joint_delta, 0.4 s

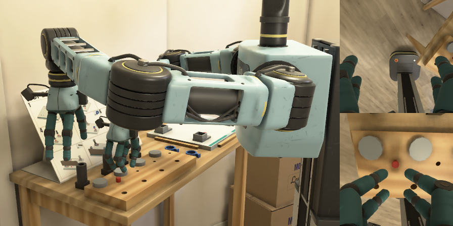R joints 81 39 -91 107 -98 87 7, 435 -115 59, -1 -1 -100, -47 -88 1, 24, tips 18 -20 131, 19 20 131, -19 20 131, -19 -19 131. L joints 97 31 -85 86 -84 99 -35, 514 124 207, 0 0 -100, 0 -100 0, 112, tips 19 66 131, 19 -66 131, -19 -66 131, -19 66 131. Torso joints 736. Base. Camera 238 944 512, 6 -96 -27, -100 -6 0

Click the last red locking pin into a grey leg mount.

R481495488491473475517501t500500500i500500500m500500500r500501500 B500500500
